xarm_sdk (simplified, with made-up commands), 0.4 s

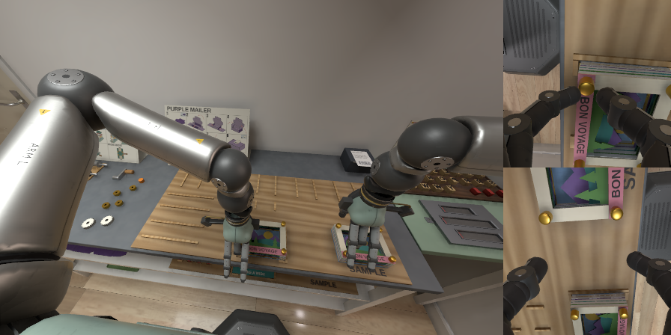R 399 -236 149, 3 -1 -100, -100 0 -3, 69, tips 0 -45 145, 23 102 129, 0 42 146, -23 101 131. L 349 67 87, -1 0 -100, 100 -1 -1, 13, tips 0 17 145, 23 -88 140, 0 -13 147, -23 -93 137. Base. Camera 138 8 602, 72 8 -69, 11 -99 0
right.set_servo_cartesian([398.8, -235.7, 148.9, -178.4, -0.3, -90.3])
right.set_gripper_position(467)
right.move_thumb(0.0, -44.5, 145.2)
right.move_index(23.0, 102.4, 129.2)
right.move_middle(0.0, 42.4, 146.4)
right.move_ring(-23.0, 101.1, 130.6)
left.set_servo_cartesian([348.6, 66.7, 87.0, -179.4, 0.0, 89.6])
left.set_gripper_position(85)
left.move_thumb(0.0, 17.2, 145.3)
left.move_index(23.0, -88.4, 140.4)
left.move_middle(0.0, -13.1, 146.7)
left.move_ring(-23.0, -93.2, 137.1)
base.move(0.0, 0.0, 0.0)

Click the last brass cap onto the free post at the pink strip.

right.set_servo_cartesian([396.9, -235.3, 150.1, -178.2, -0.3, -90.3])
right.set_gripper_position(469)
right.move_thumb(0.0, -45.0, 145.2)
right.move_index(23.0, 103.1, 129.4)
right.move_middle(0.0, 42.8, 146.5)
right.move_ring(-23.0, 103.2, 128.5)
left.set_servo_cartesian([362.5, 123.8, 120.0, -179.5, 0.0, 89.6])
left.set_gripper_position(470)
left.move_thumb(0.0, 44.2, 145.3)
left.move_index(23.0, -100.1, 130.9)
left.move_middle(0.0, -42.9, 146.5)
left.move_ring(-23.0, -102.5, 128.9)
base.move(-0.1, 0.0, 0.0)
